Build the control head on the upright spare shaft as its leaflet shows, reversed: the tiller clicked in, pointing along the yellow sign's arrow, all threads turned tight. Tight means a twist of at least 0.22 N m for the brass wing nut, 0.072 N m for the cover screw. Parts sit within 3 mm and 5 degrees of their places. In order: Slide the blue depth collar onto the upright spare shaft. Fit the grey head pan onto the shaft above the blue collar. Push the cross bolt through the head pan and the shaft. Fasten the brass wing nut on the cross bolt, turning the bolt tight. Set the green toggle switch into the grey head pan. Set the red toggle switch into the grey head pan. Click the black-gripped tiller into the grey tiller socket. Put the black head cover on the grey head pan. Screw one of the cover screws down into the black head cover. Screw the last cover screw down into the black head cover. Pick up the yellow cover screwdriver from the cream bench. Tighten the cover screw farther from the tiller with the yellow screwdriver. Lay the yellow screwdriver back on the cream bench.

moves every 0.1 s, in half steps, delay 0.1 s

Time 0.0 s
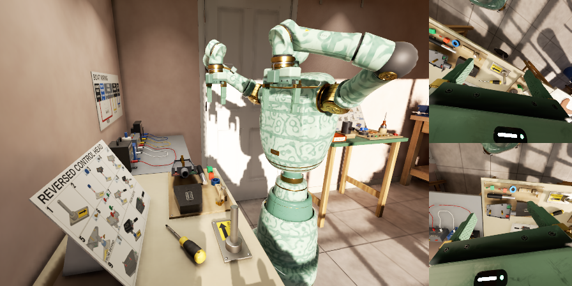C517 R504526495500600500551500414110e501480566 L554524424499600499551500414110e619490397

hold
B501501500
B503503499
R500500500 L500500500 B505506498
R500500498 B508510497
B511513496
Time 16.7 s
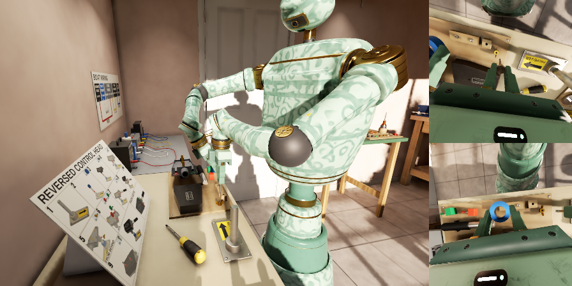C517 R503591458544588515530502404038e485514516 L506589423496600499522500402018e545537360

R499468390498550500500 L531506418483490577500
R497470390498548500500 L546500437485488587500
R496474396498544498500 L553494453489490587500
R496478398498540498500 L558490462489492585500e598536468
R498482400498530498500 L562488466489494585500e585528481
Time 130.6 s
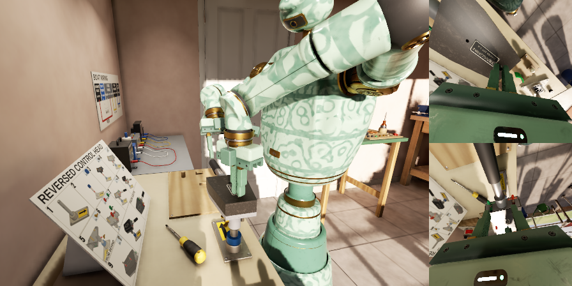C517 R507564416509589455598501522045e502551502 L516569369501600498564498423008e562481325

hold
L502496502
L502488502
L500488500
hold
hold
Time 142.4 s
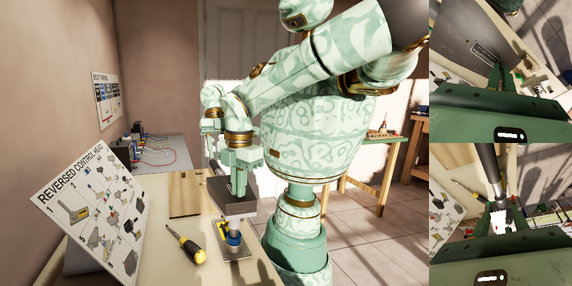C517 R507564416509589455598501522045e502551502 L516569369501600499564499423008e563481325

R494494596506500502500 L502504502500550500500
R500492604514500503491e493466588 L502500502502594500500
R504496604522500503500e491456580 L502500500504614500500
R506508599526500506493e492454570 L502500500504618500500
R507536585530500506500e501474552 L502500500502618500500
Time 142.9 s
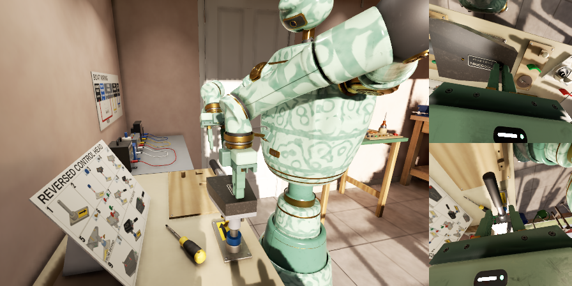C517 R505562440507593463598501522035e501545524 L516570369501600500511500401008e564486324

R506566570532500506492e514498535 L502500500502618500500
R503588550532498504500e521516515 L502500500502618500500
R502598536532500506500e524528499 L502500500502618500500
R502602526528500506500e529538490 L500500500502618500500
R501604518522500505500e537544488 L500500500502618500500
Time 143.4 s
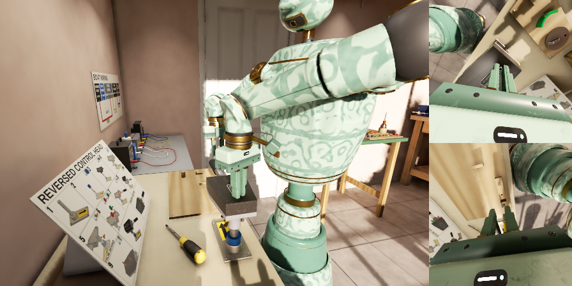C517 R506580457502599490598500522020e505545532 L516570369501600500417501444008e565492322

R499598510514500505500e543544493 L500500500502618500500
R502588506506500502500e544540499 L500500500502620500500
R502566502e536528500 L502500500504618500500
R500542500 L500500500504618500500
R500518500 L500500500502620500500
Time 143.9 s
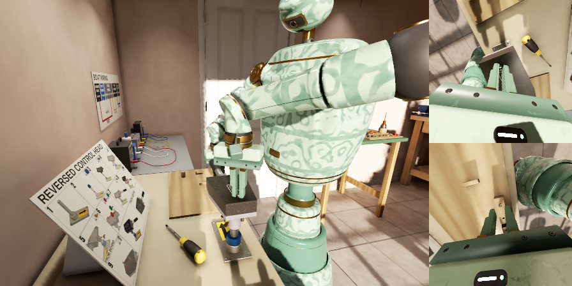C517 R507605460500600501597500522020e515555530 L516570369502600499413502549008e566497321

L500500500502618502500
R500500500 L500500500504616502500
L500500500504618500500
L500500500502618500500
L500500500502618500500
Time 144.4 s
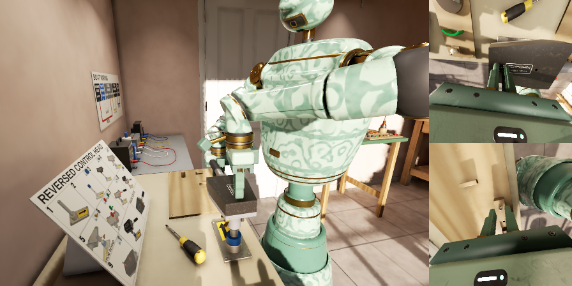C517 R507607460499600501597500523020e517556530 L516570369501600499505501600008e568503320

L502500500504618500500
L502500500504610500500e504512500
L502500500502570500500
hold
hold
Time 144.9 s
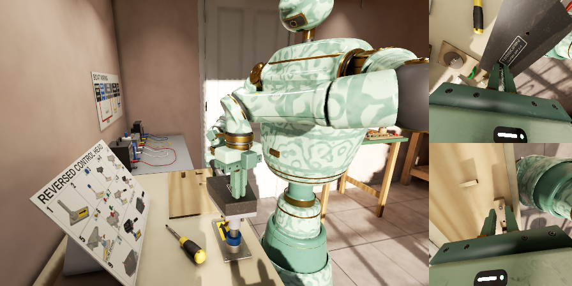C517 R507607460499600501597500522020e517556530 L516570369501600500584500554008e569507320

hold
R500514500 L500500500500500500518
R500528498502500500500 L500500502500492500500
R502522500 L500500502500450500500
R502506500500500500480 L500500500498406500500
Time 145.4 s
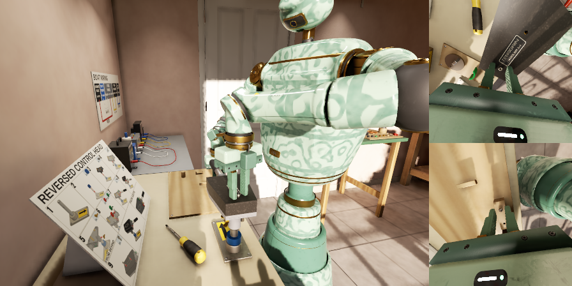C517 R506611459500600501597500522020e518557530 L516571369501600500584499554026e569507320

L502500500498384500500
L502500500498380500500
L500500500498380500500
L500498500498380500500
L500498500498380500500
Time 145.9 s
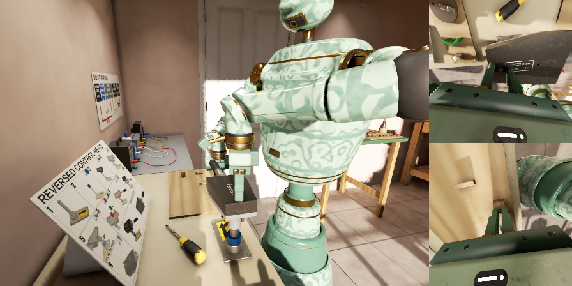C517 R507611459500600501597500522008e518557530 L516571369501600500499500600026e568503320

L500498502498380500500
L500500502496380498500e490474503
L502500500498380498500
L500498500498380500500
L502498500498380500500
